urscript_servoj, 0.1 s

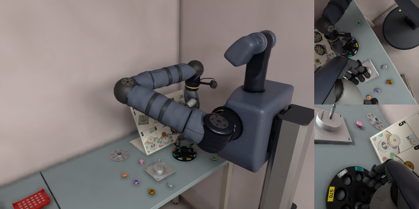R joints 1 16 -18 114 23 -73 -11, 447 -119 32, 0 0 -100, 82 57 0, 42, tips 15 18 124, 21 75 125, 4 75 125, -12 76 122, -28 78 109. L joints 109 22 -80 128 110 -99 15, 298 83 372, 10 66 -74, -4 75 66, 42, tips 15 -18 125, 21 -75 125, 4 -75 125, -12 -76 122, -27 -78 109. Torso joints 810. Camera -285 844 891, 63 -65 -42, -72 -69 -3
servoj([0.0187, 0.2707, -0.3154, 1.9951, 0.3989, -1.2797, -0.1886]) # right
rq_move(144) # right
set_thumb([0.015, 0.018, 0.124]) # right
set_index([0.021, 0.075, 0.125]) # right
set_middle([0.004, 0.075, 0.125]) # right
set_ring([-0.012, 0.076, 0.122]) # right
set_little([-0.028, 0.078, 0.109]) # right
servoj([1.8987, 0.3889, -1.3894, 2.2265, 1.9234, -1.7238, 0.2660]) # left
rq_move(143) # left
set_thumb([0.015, -0.018, 0.125]) # left
set_index([0.021, -0.075, 0.125]) # left
set_middle([0.004, -0.075, 0.125]) # left
set_ring([-0.012, -0.076, 0.122]) # left
set_little([-0.027, -0.078, 0.109]) # left
set_torso([0.810])

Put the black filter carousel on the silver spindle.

servoj([0.0099, 0.2697, -0.3192, 1.9739, 0.3950, -1.2507, -0.1964]) # right
rq_move(143) # right
servoj([1.8985, 0.3898, -1.3892, 2.2273, 1.9236, -1.7235, 0.2660]) # left
set_thumb([0.015, -0.018, 0.124]) # left
set_index([0.021, -0.076, 0.125]) # left
